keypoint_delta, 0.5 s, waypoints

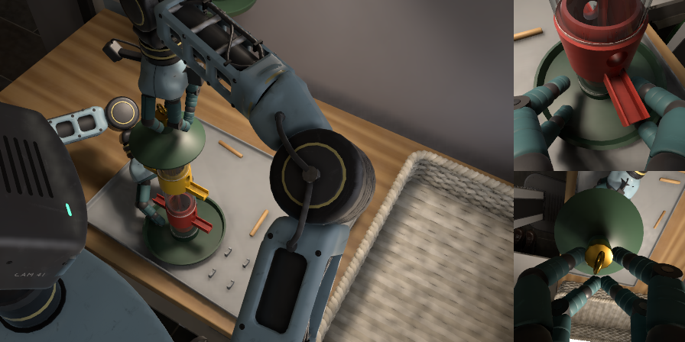R -117 609 540, -1 100 0, 30 0 95, 23, tips 19 -20 131, 19 19 131, -19 8 131, -19 -5 131. L -159 934 578, 46 64 -61, -80 0 -60, 60, tips 19 38 131, 19 -38 131, -19 -38 131, -19 38 131. Base. Camera 970, 1 81 59, 100 -1 0

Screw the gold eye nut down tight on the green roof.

R498500497502500520500500481t500531483i500457471m500459465r500541463 L500506499496499498503499503t500500500i500500500m500499501r500503501 B500500500
